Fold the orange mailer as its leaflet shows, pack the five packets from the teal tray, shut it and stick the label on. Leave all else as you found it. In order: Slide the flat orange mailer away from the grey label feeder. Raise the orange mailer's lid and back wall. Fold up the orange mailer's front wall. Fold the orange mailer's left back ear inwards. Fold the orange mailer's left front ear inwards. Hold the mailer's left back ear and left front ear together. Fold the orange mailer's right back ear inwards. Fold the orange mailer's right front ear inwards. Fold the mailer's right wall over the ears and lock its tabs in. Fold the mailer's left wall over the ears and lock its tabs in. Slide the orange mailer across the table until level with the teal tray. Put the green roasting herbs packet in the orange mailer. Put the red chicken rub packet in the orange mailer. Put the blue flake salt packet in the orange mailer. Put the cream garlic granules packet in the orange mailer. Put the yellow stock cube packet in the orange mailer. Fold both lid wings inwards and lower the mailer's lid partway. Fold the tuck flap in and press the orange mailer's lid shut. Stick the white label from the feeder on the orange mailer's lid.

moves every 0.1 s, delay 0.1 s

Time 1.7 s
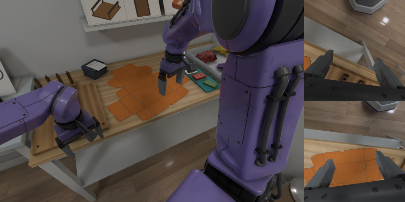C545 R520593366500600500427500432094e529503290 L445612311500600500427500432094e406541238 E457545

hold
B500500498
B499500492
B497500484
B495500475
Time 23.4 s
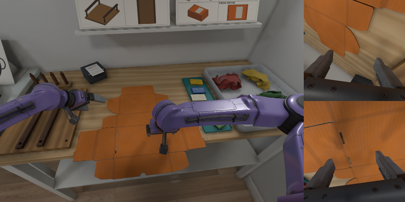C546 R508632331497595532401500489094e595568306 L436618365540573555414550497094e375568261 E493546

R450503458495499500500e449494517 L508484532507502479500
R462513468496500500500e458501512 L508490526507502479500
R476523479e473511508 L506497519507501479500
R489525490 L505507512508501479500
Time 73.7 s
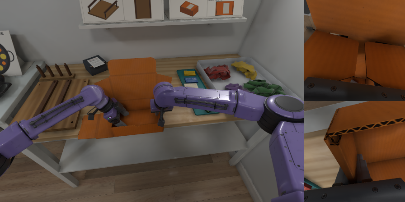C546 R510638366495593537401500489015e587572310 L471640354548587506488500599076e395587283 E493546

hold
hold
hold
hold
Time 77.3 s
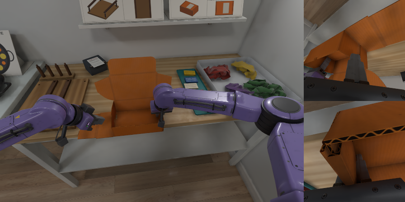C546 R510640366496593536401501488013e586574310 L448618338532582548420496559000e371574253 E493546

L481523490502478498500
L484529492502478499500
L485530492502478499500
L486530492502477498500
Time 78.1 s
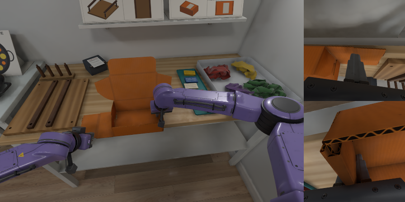C546 R510640366496593536401501488013e586574310 L436634330505577563401498510000e368577244 E493546

L492545500502484499500
L498545515501489499500
L501535528500495499500
L503508527500500495500
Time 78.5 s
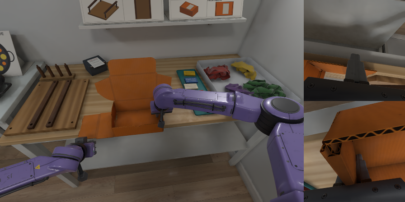C546 R510641366496593536401501488013e586575310 L433648330494576565400500490000e370584248 E493546

L503481516501504490500
L505461507501505486500
L508453504501506484500
L514451505501506484500
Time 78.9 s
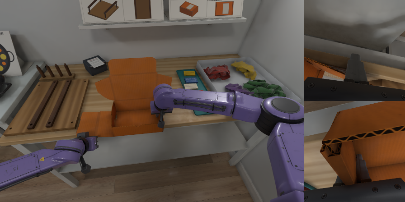C546 R510641366496593536401500489013e586574310 L434646336502576565401509492000e370583249 E493546

L519451506501506483500
L526452507501506483500
L531455508500507483500
L535461509498507483500e502497509
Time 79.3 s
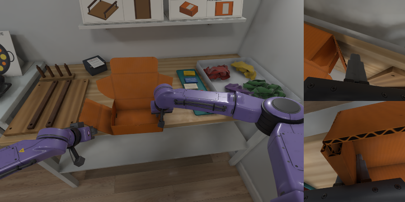C546 R510641366495593536401499490013e586575310 L440630337520573565404528499000e368578244 E493546

L534470510496507484500e503500513
L520483508496506485500e501500505
L502493507496506487500
L489501504497505487500
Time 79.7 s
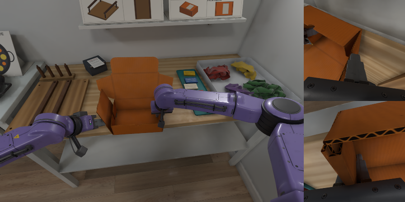C546 R510641366495593536401499490013e586575310 L450619339538570560411545504000e369577248 E493546

L484503506497505487500
L484504520494506487500
L484503537492506488500
L489500549491505493500
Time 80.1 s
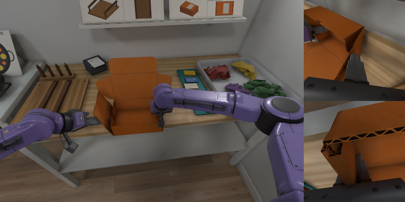C545 R510640366496593536401500489013e586574310 L446619341552566554419558507000e368576244 E493546

L495497551492503501500e517502546
L506493538493500510500e519496545
L514491523494497516500
L518491511495496520500
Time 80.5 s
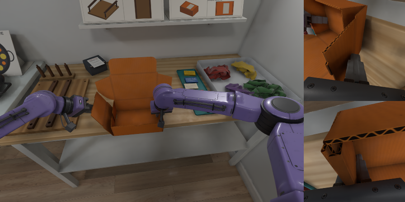C546 R510641366496593536401500489013e586574310 L444618357554572544419558504000e375576261 E493546

L517494506495495522500
L516496505494496522500
L513498505494496522500
L509499504495496522500
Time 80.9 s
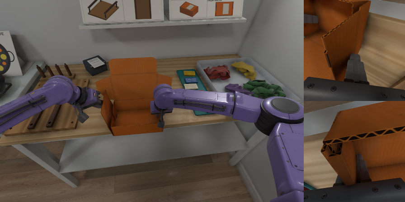C546 R510641366496593536401500489013e586575310 L449616359536583542408540498000e379571269 E493546

L504500503497495522534e523482524
L501500502498495522500e523484522
L501499501498495521500
L502499501499497515500
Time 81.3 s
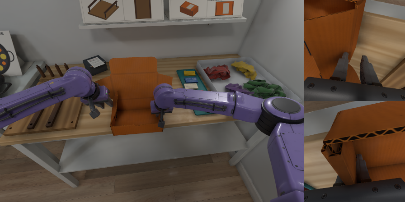C546 R510640366495593536401499489013e587574310 L451615359511591539402515492033e387564278 E493546

L502501502499498508500
hold
L502502502
hold
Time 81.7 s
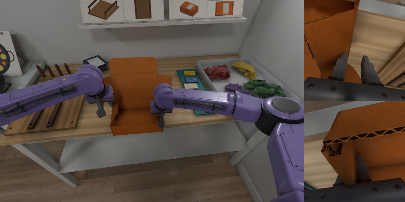C546 R510641366496593536401500489013e586574310 L451615359497592538401502489033e391561281 E493546

hold
L503504504500501500500
L504508507500502501517
L504513507
L504517506
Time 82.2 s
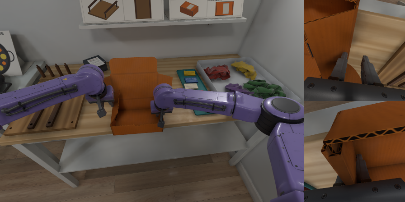C545 R510641366496593536401500490013e587574310 L452616360497592538401500490049e393561283 E493546

L503520504
L503522503500500500500
L503524503e502511503
L505526503e503512504
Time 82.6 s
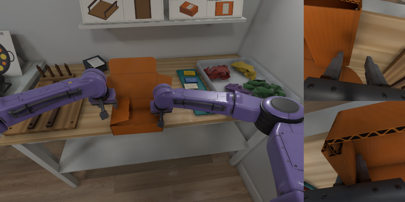C545 R510641366497593536400500490013e586574311 L452620361497592538400501491050e393563283 E493546

L508531503e505515506
R500510501 L511537502e508516508
L512544502e511518510
L508542502e507517506
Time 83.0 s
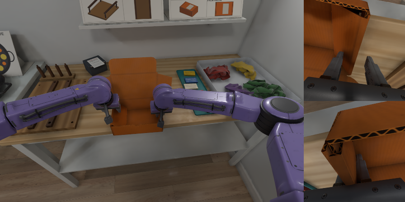C545 R510641366497593536401500490013e586574311 L455628361497592538400501491050e395567285 E493546

L501530501
L495517500
hold
hold
